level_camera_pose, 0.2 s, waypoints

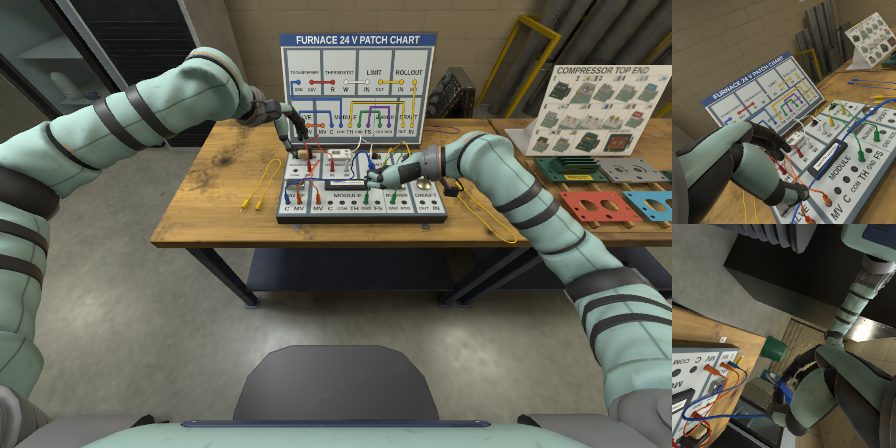R 78 336 381, -51 47 72, -82 0 -57, 3, tips 16 28 90, 17 48 91, 6 38 53. L -84 301 439, 35 94 -2, -24 6 -97, 43, tips 12 -12 105, 20 -67 105, 5 -67 106. Base. Head 0 49. Camera 572, 0 81 58, 100 0 0
R519584345449547572418500443003t500500500i500500500m500500500 L479575360535594498476506403043t500500500i500500500m500500500 B500500500 E500500

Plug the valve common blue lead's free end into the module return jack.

R519584345449547572418500443000t501508496i500493497 L488570357538592492468505405043 E500499
